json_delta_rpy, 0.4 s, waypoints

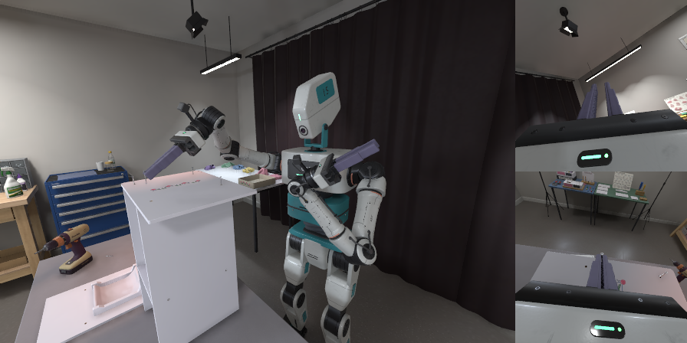R 751 -142 576, 81 -11 -58, -13 -99 0, 2. L 342 313 631, -9 83 55, 92 28 -26, 18. Base. Camera 970 481 703, -71 -67 -22, -68 73 -3

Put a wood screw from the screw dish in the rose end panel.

{"right": {"position": {"x": 2.3, "y": 8.3, "z": -5.9}, "rotation": {"roll": -0.3, "pitch": -0.3, "yaw": -0.4}, "grip": 0.00}, "left": {"rotation": {"roll": -0.5, "pitch": 0.0, "yaw": -0.1}}}
